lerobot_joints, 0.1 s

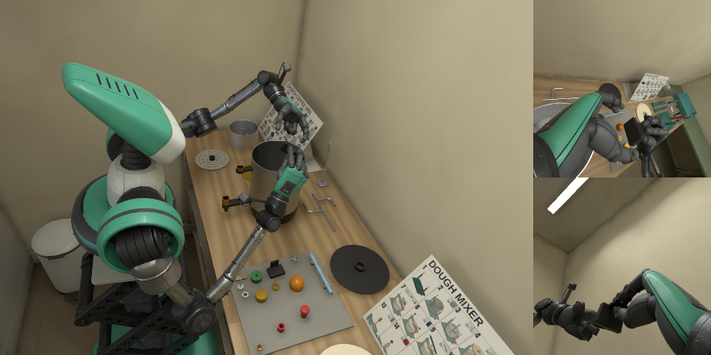R joints 22 11 -23 118 -6 11 75, 498 5 409, 41 87 27, 37 -43 82, 1, tips 16 35 124, 24 50 126, 5 51 125, -10 43 56, -22 41 51. L joints 76 40 -30 92 103 -83 71, 521 86 425, -37 -87 -32, -88 22 42, 79, tips 15 0 124, 24 -94 126, 6 -94 125, -10 -41 66, -21 -39 60. Torso joints 231. Base. Camera 140 -808 1034, 25 73 -64, 96 -28 6
{"right_j1.pos": 22.2, "right_j2.pos": 11.2, "right_j3.pos": -23.2, "right_j4.pos": 118.2, "right_j5.pos": -5.9, "right_j6.pos": 10.8, "right_j7.pos": 74.6, "right_grip.pos": 1, "right_thumb_x.pos": 15.6, "right_thumb_y.pos": 34.6, "right_thumb_z.pos": 124.0, "right_index_x.pos": 24.2, "right_index_y.pos": 50.1, "right_index_z.pos": 125.6, "right_middle_x.pos": 5.3, "right_middle_y.pos": 51.5, "right_middle_z.pos": 124.6, "right_ring_x.pos": -10.2, "right_ring_y.pos": 43.0, "right_ring_z.pos": 55.9, "right_little_x.pos": -22.0, "right_little_y.pos": 41.5, "right_little_z.pos": 51.1, "left_j1.pos": 75.6, "left_j2.pos": 40.0, "left_j3.pos": -30.1, "left_j4.pos": 91.5, "left_j5.pos": 102.5, "left_j6.pos": -82.8, "left_j7.pos": 70.9, "left_grip.pos": 82, "left_thumb_x.pos": 15.0, "left_thumb_y.pos": 0.3, "left_thumb_z.pos": 124.2, "left_index_x.pos": 23.8, "left_index_y.pos": -93.8, "left_index_z.pos": 125.6, "left_middle_x.pos": 5.9, "left_middle_y.pos": -93.7, "left_middle_z.pos": 125.3, "left_ring_x.pos": -9.6, "left_ring_y.pos": -40.5, "left_ring_z.pos": 66.1, "left_little_x.pos": -21.4, "left_little_y.pos": -39.3, "left_little_z.pos": 59.8, "t1.pos": 231.1, "forward.pos": 0.0, "left.pos": 0.0, "turn_left.pos": 0.0}

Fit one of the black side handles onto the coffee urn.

{"right_j1.pos": 21.7, "right_j2.pos": 9.9, "right_j3.pos": -22.6, "right_j4.pos": 116.9, "right_j5.pos": -5.4, "right_j6.pos": 14.1, "right_j7.pos": 74.5, "right_grip.pos": 0, "right_thumb_x.pos": 19.5, "right_thumb_y.pos": 49.9, "right_thumb_z.pos": 119.0, "right_index_x.pos": 22.6, "right_index_y.pos": 45.0, "right_index_z.pos": 123.2, "right_middle_x.pos": 5.1, "right_middle_y.pos": 45.7, "right_middle_z.pos": 121.4, "right_ring_x.pos": -10.5, "right_ring_y.pos": 42.4, "right_ring_z.pos": 55.6, "right_little_x.pos": -21.5, "right_little_y.pos": 41.5, "right_little_z.pos": 51.0, "left_j1.pos": 75.5, "left_j2.pos": 40.1, "left_j3.pos": -30.1, "left_j4.pos": 91.6, "left_j5.pos": 102.5, "left_j6.pos": -82.7, "left_j7.pos": 70.8, "left_grip.pos": 82, "left_thumb_x.pos": 15.2, "left_thumb_y.pos": 0.4, "left_thumb_z.pos": 124.2, "left_index_x.pos": 23.9, "left_index_y.pos": -94.0, "left_index_z.pos": 125.5, "left_middle_x.pos": 5.9, "left_middle_y.pos": -93.9, "left_middle_z.pos": 125.3, "left_ring_x.pos": -9.7, "left_ring_y.pos": -40.8, "left_ring_z.pos": 66.2, "left_little_x.pos": -20.4, "left_little_y.pos": -38.8, "left_little_z.pos": 59.8, "t1.pos": 231.2, "forward.pos": 0.0, "left.pos": 0.0, "turn_left.pos": 0.0}
